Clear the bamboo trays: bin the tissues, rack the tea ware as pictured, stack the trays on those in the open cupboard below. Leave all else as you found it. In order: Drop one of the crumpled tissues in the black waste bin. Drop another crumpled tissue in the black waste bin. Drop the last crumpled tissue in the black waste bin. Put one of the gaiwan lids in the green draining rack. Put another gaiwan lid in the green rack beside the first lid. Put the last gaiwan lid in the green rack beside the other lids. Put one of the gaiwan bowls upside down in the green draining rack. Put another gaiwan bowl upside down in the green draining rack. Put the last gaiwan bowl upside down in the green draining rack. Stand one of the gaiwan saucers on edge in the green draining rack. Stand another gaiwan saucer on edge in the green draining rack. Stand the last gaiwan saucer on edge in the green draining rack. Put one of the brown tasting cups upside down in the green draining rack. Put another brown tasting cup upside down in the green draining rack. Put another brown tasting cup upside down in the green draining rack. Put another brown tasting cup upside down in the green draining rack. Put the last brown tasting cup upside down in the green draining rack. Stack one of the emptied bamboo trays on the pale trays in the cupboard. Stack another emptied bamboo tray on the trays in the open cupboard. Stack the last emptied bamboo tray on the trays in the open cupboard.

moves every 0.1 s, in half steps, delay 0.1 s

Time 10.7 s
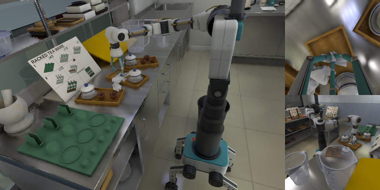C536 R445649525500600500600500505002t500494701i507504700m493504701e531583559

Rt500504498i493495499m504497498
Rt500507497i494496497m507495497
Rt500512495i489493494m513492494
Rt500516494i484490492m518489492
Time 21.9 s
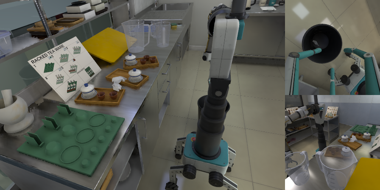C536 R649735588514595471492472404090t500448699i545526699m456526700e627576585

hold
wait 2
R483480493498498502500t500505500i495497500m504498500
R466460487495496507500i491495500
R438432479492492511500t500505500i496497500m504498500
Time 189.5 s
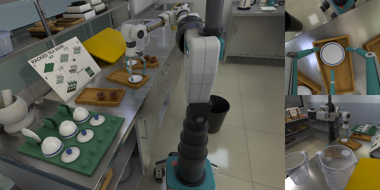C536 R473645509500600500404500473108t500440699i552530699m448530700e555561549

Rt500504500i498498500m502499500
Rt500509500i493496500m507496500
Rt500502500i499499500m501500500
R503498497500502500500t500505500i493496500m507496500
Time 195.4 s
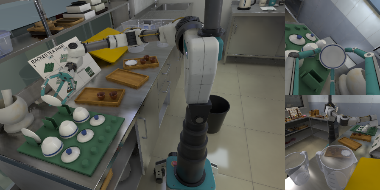C536 R375619417477529407405475516093t500448699i547528699m454526699e478584515

R470498446490512527500
R485498470
hold
hold
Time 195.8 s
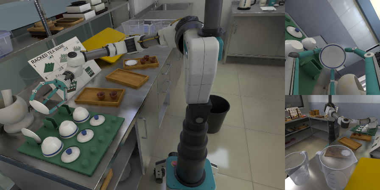C536 R368618406466516407411461525093t500448699i547528699m454526699e476592510

hold
hold
hold
R506512500497500503500
R508528500496500504500
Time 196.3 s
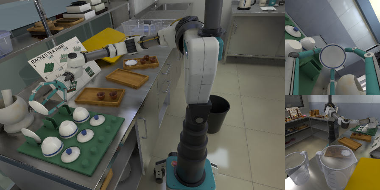C536 R368618406466516407412460526093t500448699i547528699m454526699e476592510

R510540502494500503500
R508538500494500503500
R507534502
R506532500
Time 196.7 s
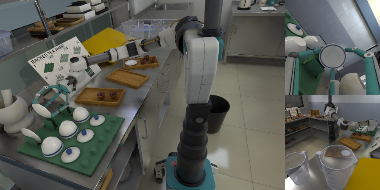C536 R369624406465512407413460527093t500448699i547528699m454526699e478598508

R504530502e507532485
R504526502t500511499i487491499m514492499e507530485
R503522500503500500500t500504500i495497500m505497500
R501518499504500499500t500499500i501500500m499500500
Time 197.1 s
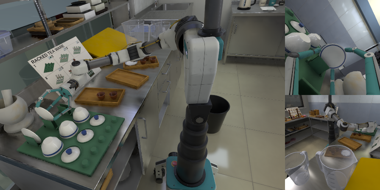C536 R369630407465512407413460527094t500448699i547528699m454526700e479603506

R502514496509500497500t500499500i501501500m499501500
R502512496511500495500t500498500i502501500m499501500
R502508496514500495500t500498500i502501500m498501500
R500506494514500495500t500493500i505502500m495503500
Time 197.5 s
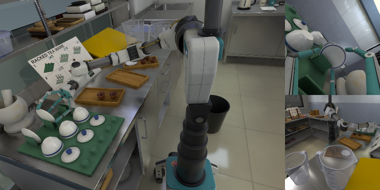C536 R369633407466517408412460525098t500445699i549529699m452528700e479603506

R500502494t500490500i508504500m491505500
Ri506503500m492505500
R503498497m495503500
Rm499501500
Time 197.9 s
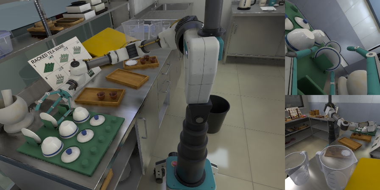C536 R369634406466522409411460523117t500435699i556532699m443533700e477600507

Rm501500500
hold
Rm501499500
hold
R504488504
R508468514503500500500
R512446521
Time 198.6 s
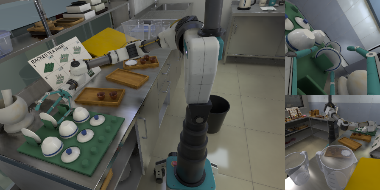C536 R369634407466522409411460523117t500435699i556533699m443533700e478600507

R512430521
R510422516e506458533
R507418513e502454528
R514428526504498499500t500502500i498499500m502499500
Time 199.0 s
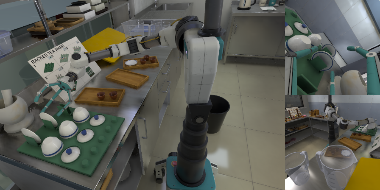C536 R371623410466523409411460523117t500435699i556533699m443533700e479594512

R529448550511494497500t500507500i492495500m507496500
R543472583520490498500t500502500i499499500m501499500
R558492613527486496500m500501500
R565502632531484495500m498501500e545454556
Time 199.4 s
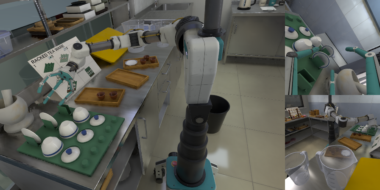C536 R375616420469530410410460518109t500439699i552530700m447530700e482586519

R572506639533482494500i501501500e550450555
R573506640534484492500
R575506639534486492500
R576506637534488492500
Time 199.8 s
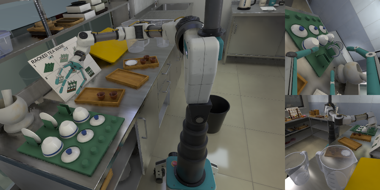C536 R387618444478547414408461502112t500438699i554532699m446531700e491578529

R578506636534488492500e556460541
R576506635536490491500
R578506636536492491500
R578508633534494489500
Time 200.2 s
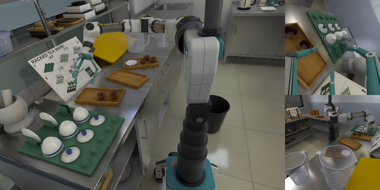C536 R400621468485563424407466490113t500438699i554532699m446531700e501571537

R579506635533494491500
R579508635533496491500
R581508633536498491500e563476525
R582508632536500491500e560476523
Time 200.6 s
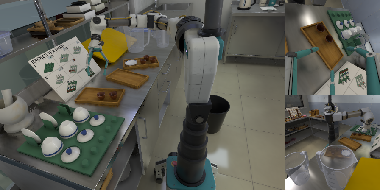C536 R414623492490577437406473482113t500438699i554532699m446531700e512567542

R583508631536500491500
R583508631533502491500
R583510631534504492500
R583510631534506492500
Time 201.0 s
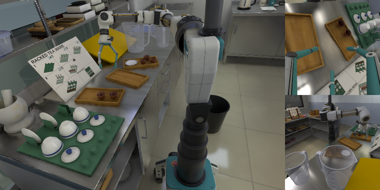C536 R427626515494588453404481478113t500438699i554532699m446531700e523564546

R585510629534508492500
R586508628534510492500
R588510629534510492500
R589510628534512492500
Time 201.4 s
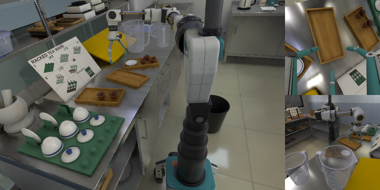C536 R441629539496596471403489480113t500438699i554532699m446531700e535562548

R588510626534512492500
R584510619533514494500
R575508608530514494500
R563508586526512495500
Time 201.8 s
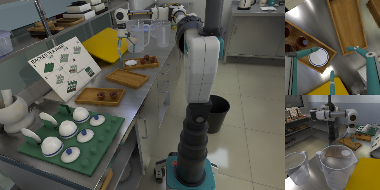C536 R456631561498599490401496486113t500438699i554532699m446531700e547561549

R545504562518508496500
R527502537511504497500
hold
hold
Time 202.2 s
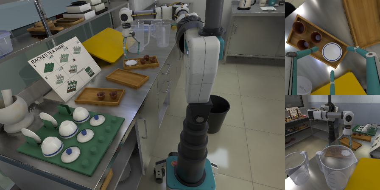C536 R463633573500600500401500490113t500438699i554532699m446531700e553560549

hold
hold
R500520497501502501500t500501500i498499500m502499500
R497544500501504501500t500505500i494496500m506497500
R497566500t500501500i499499500m501500500
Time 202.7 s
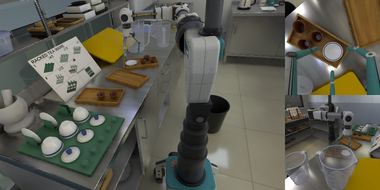C536 R463634573500600500400500491111t500438699i554531699m446531700e553560549

R497572500500502500500
R499566499m498501500
R500554497
R501532499
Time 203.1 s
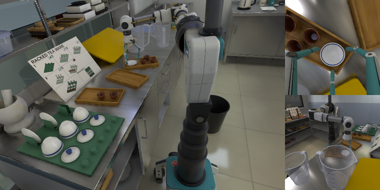C536 R462646574500600500400500492109t500439699i553530700m447530700e552561549

Rt500503500i497499500m502499500
Rt500509500i493496500m507496500
Rt500504500i497499500m502499500
R502496496500498500500t500505500i494496500m507496500
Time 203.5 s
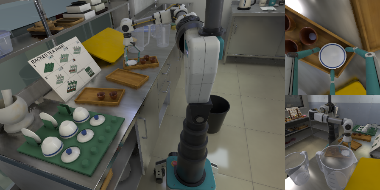C536 R462649574500600500400500492099t500444699i549528699m451528700e551561549

Rt500508500i489493500m510494500
Rt500513500i484490499m516491499
R501496499500498500500
Rt500512499m513493499
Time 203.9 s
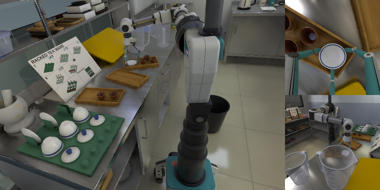C536 R462649574500600500400500491094t500446699i547528700m454526700e551561549

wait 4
Rt500505500i493495500m506496500
Rt500500501i500500501m500500501
R502498496500502500500t500499500i501500500m499501500
Rt500499500i501501500m499501500
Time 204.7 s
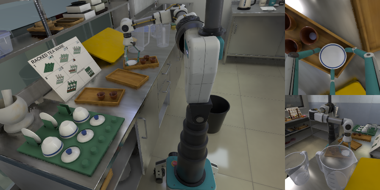C536 R462649574500600500400500490096t500446700i548529700m453527700e551561549

R502498496500504500500t500498499i502501499m498501499
R501498499t500497500i502501500m498501500
R501498499t500494500i505502500m495503500
Rt500504501i498498500m502498500
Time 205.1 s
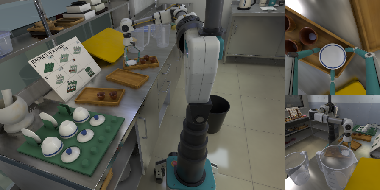C536 R462649574500600500400500492102t500443699i550530700m451528700e551562549

R503498497500498500500t500505500i495496499
Rt500505500i491494500m508495500
Rt500499500i500499500m504498500
R501496499500498500500t500503500i497498500
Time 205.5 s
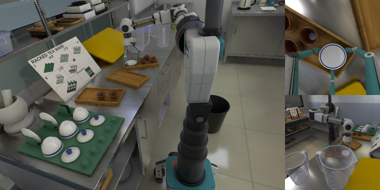C536 R462650574500600500400500492096t500445700i547528699m453527700e551562549

Rt500509499i491495499m507496499
R500496497500498500500t500513499i485492499m513493499
Rt500513499i484491499m514492499
R502496496i485490499
Rt500511500i485489499
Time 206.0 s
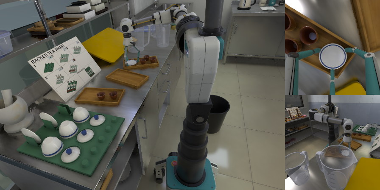C536 R462650574500600500400500490094t500447699i547528699m454526700e551562549

hold
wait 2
R503474497t500513499i483489498m516491498
R502450496500498500500t500514499i482488498m517490498
R492420486497498503500i481488498
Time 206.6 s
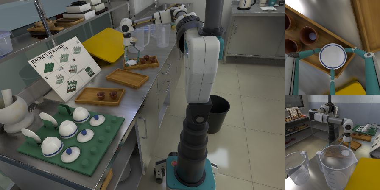C536 R462649574500600500400500490094t500447699i547528699m454526700e551562549

R478410468491496503500m517490498
R453422437482494504500
R430444406472490505500i481487498
R413466386466488505500
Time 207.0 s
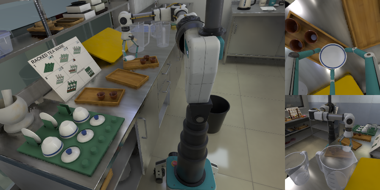C536 R459636569499600496401498489094t500447699i547528699m455526700e550561549

R408476378462488506500e419508497
R408480375462490506500e420504494
R409482374462492509500
R411484372462492509500
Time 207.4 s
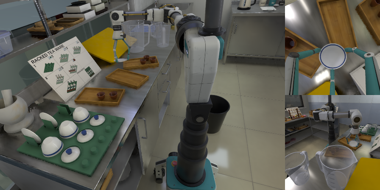C536 R444632549496597475402492483094t500447699i547527699m455526700e538562549

R414484369460494510500
R415484368460496510500
R417484367462498512500
R418486365462498512500
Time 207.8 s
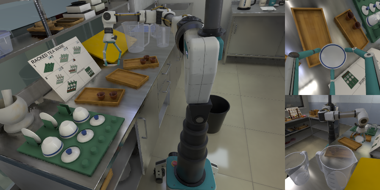C536 R429629526493589454403483482094t500447699i547527699m455526700e526564547

R418486365462498512500
R421488365460500510500e435520476
R422488364460502510500
R425488361460504510500
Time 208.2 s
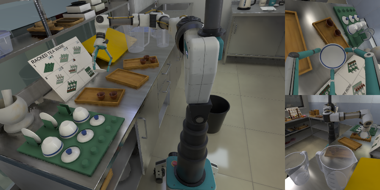C536 R414626503489576436405474486094t500447699i547527699m455526700e515567543

R428488361462506512500
R430488360462506512500
R431488358462508512500e448540469
R432488357460510510500e448542466
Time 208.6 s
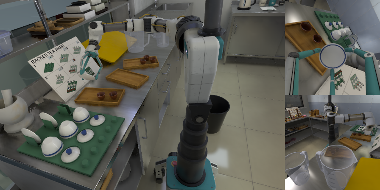C536 R401624479483559421406466495094t500447699i547527699m455526700e505572539

R434488356460512510500e451546464
R437490353460512510500e451554458
R440490356460514510500e454560455
R445492364463514510500e460570452
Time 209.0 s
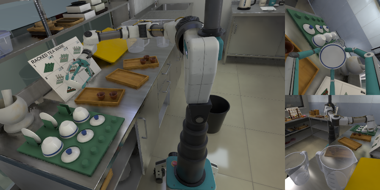C536 R389621454476539411408461508093t500447699i547527699m455526700e497579533

R454492383467514509500i482486498m518491498e469574453
R468492412476510507500e478564460
R480494439484508504500e488552470
R489494466491504503500
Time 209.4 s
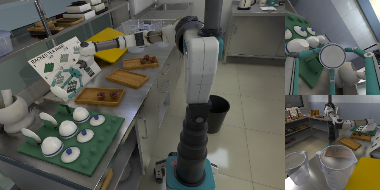C536 R380619434468520407411460522093t500447699i547527699m455526700e490590525

hold
hold
hold
hold
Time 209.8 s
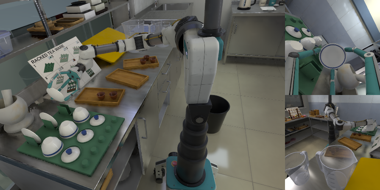C536 R378618430466516407412460525093t500447699i547527699m455526700e490594523

Ri481488498m516490498
R503506500499500501500
R503522503496502501500
R501534504494502503500
R501540504494502503500e506546480
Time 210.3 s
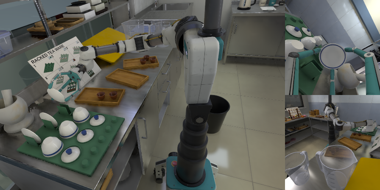C536 R378620430466515407412460526093t500447699i547527699m455526699e490595523

R501538504494500503500e506548478
R506536503
R504532504
R504528502
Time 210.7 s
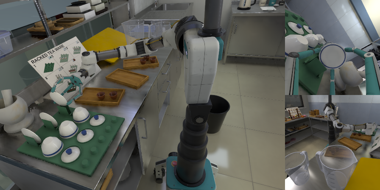C536 R378627431465511407413459527093t500447699i547527699m455526699e491602520

R503524500501500499500t500507500i491494500m508495500
R501520499504500499500t500499500i500500501m500500501
R501516499507500499500i501500500m499501500
R502512496510500496500t500498500i501501500m499501500
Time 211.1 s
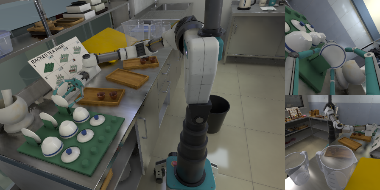C536 R378631432466512407413460527096t500446700i548528700m453527700e491604519

R502508496513500496500t500498500i502501499m499501499
R500508494514500495500t500497500i502501500m498501500
R502504496513500496500t500493500i507504500m492504500
Rt500492500m491506500
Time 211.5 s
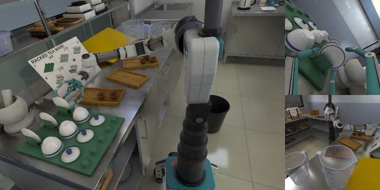C536 R378634431466519408412460524102t500442699i550529699m451528700e491602519

Rm493505500
Rm497503500
Rm499500500
Rm501499500
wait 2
R506480506
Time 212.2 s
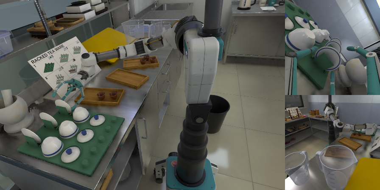C536 R378634431466522408411460523117t500435700i556532700m443533700e490601520

R510460516
R511438520
R511430520e511464526
R508424511
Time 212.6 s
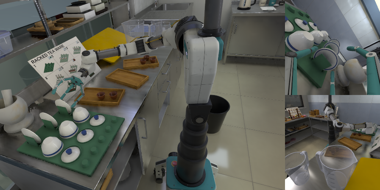C536 R379630434466522409411460523117t500435700i556532700m444533700e492598522

R510424510t500503500i498499500m502499500
R527434513503496500500t500508500i493496500m507496500
R550448524504492502500t500512500i490494500m510494500
R583468537507484502500t500512500i490494500m510494500
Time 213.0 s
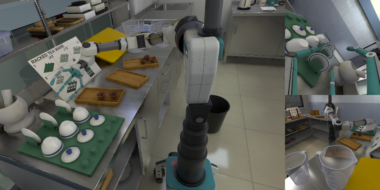C536 R381618436466522409411460523111t500439700i553531700m446531700e493592526

R611484549510480504500t500512500i490494500m510494500e565474551
R630498555513476505500t500512500i490494500m510494500e577472554
R636506558513474505500t500511500i490494500m510494500e582470551
R637516557513474505500t500505500i496498500m504497500e581474544
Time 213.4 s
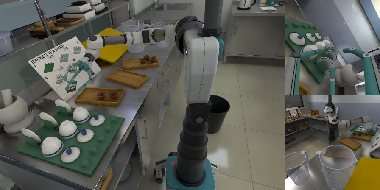C536 R397615443474527407410457512080t500455700i540523700m459524700e504587535

R636524555511474503500t500503500i496498500m505497500e581474539
R635532554511474503500t500504499i495497499m505497499
R630538552513474502500t500509498i489494498m511494498
R616540546511476503500t500501500i498499500m502499500
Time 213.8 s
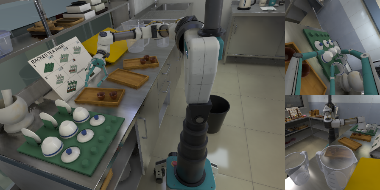C536 R420619453487533406411455497064t500462699i534519699m466519700e518582542

R598536539510480502500t500497501i503501501m498502501
R573528527507484502500i505503501m495503501
R551520518506488500500
R528510509
